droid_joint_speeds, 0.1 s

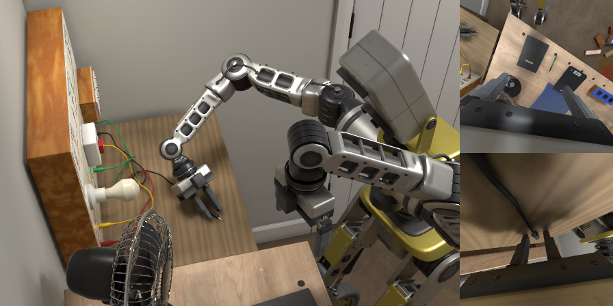R joints 87 67 -114 84 144 -73 -110, 395 -282 16, -21 72 -66, -96 -27 0, 28. L joints 151 12 -131 49 -32 115 -153, 437 162 472, 0 0 -100, 0 100 0, 110. Torso joints 360. Base. Camera 870 705 1367, -33 -61 -72, -87 50 -2

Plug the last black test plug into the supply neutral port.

[0.00, 0.00, 0.00, 0.00, 0.00, 0.00, 0.00, 0.74, 0.00, 0.00, 0.00, 0.00, 0.00, 0.00, 0.00, 0.00, 0.000, 0.000, 0.000, 0.00]
